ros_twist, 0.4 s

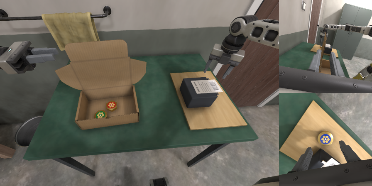R 514 -427 95, 0 0 -100, -63 -78 0, 73. L 506 219 256, 1 -100 0, -100 -1 0, 24. Base. Head -8 50. Camera 116 -11 483, 64 -9 -76, -14 -99 0

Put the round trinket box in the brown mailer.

right_twist: {linear: {x: 0.001, y: -0.001, z: -0.130}, angular: {x: 0.00, y: 0.00, z: 0.00}}
right_gripper: {position: 0.073}
left_twist: {linear: {x: 0.000, y: 0.000, z: 0.000}, angular: {x: 0.00, y: 0.00, z: 0.00}}
left_gripper: {position: 0.024}
cmd_vel: {linear: {x: 0.000, y: 0.000}, angular: {z: 0.000}}
head: {pan: 0.00, tilt: 0.00}
